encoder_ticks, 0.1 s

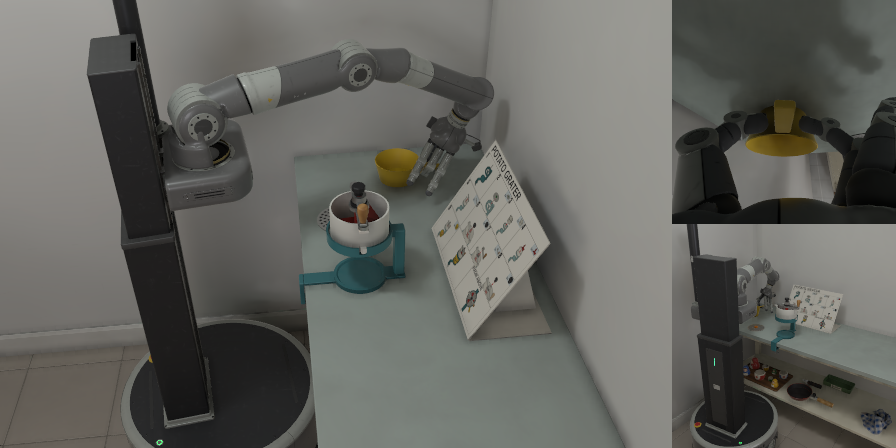R joints -8 77 4 42 -19 99 94, 685 187 50, -40 21 -89, -46 -89 0, 38, tips 0 -32 158, 30 123 159, 0 29 160, -30 122 159. Torso joints 783. Base. Camera 64 -1554 1212, 16 79 -60, 97 -22 -3
1952,2927,2096,2528,1837,3176,3113,38,0,-32,158,30,123,159,0,29,160,-30,122,159,783,0,0,2048

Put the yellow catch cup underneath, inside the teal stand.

1952,2925,2097,2533,1839,3172,3114,38,0,-32,158,30,126,156,0,29,160,-30,125,157,783,0,0,2048
